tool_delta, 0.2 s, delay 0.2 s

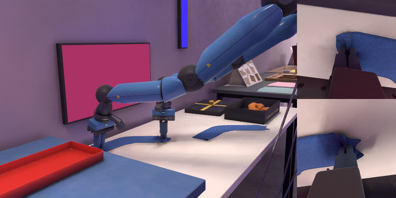R 55 386 1164, -3 99 -14, 99 1 -13, 3. L -211 385 1061, -22 96 18, 65 1 76, 8. Base. Camera 403, -1 18 98, 100 3 0

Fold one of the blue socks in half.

R504511473505498499501 L503512475500500500495 B500500500
